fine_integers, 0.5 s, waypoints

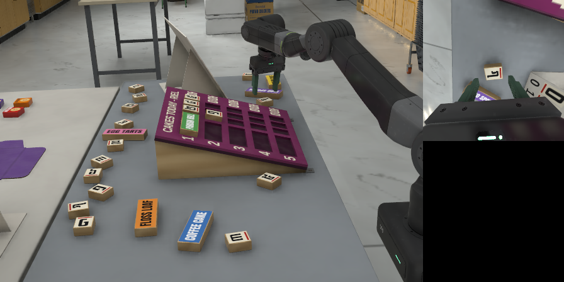R 390 -739 860, 8 -20 -98, 93 37 0, 66. Base. Camera 547 1097 1424, 2 -93 -38, -100 0 -5
38995,-73892,86031,16653,24482,-1759,6586,0,0,0

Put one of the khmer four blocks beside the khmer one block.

39139,-73949,82443,16504,24588,-1734,6586,-2,12,0
